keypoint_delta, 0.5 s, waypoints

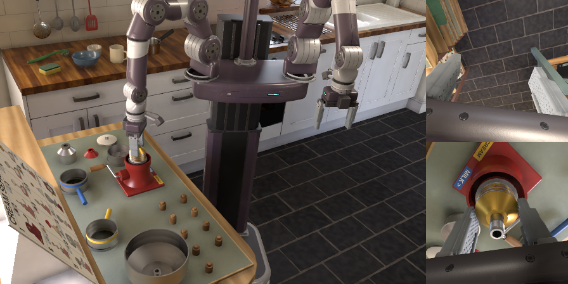R -218 852 1287, 0 100 0, -13 -1 -99, 55. L 424 649 1178, 0 100 0, 99 0 12, 94. Base. Camera 1012, 3 53 85, 100 -6 0

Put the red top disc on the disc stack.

R500498500502500511499500489 L500500500500500500500500500 B500500500
